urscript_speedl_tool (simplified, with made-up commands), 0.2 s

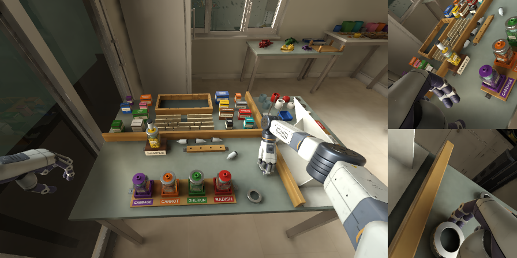R 355 684 407, 0 100 0, -13 0 -99, 51, tips 15 15 124, 24 81 125, 6 81 125, -9 40 64, -21 39 58. L -360 396 187, 0 100 0, -46 0 -89, 26, tips 15 -26 124, 23 -67 125, 6 -67 125, -10 -40 66, -21 -39 60. Base. Camera 699, 0 72 70, 100 0 0

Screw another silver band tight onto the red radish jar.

right: speedl(in_tool([0.000, 0.000, 0.000, 0.00, 0.00, 0.00]), a=5)
right: rq_move(160)
right: set_thumb([0.006, 0.046, -0.024])
right: set_index([-0.002, -0.039, -0.009])
right: set_middle([-0.003, -0.030, -0.011])
right: set_ring([0.000, 0.000, -0.009])
right: set_little([0.002, 0.003, -0.009])
left: speedl(in_tool([0.000, 0.000, 0.000, 0.00, 0.00, 0.00]), a=5)
left: rq_move(186)
left: set_thumb([0.000, 0.000, 0.000])
left: set_index([0.000, 0.000, 0.000])
left: set_middle([0.000, 0.000, 0.000])
left: set_ring([0.000, 0.000, 0.000])
left: set_little([0.000, 0.000, 0.000])
set_base([0.000, 0.000, 0.00])
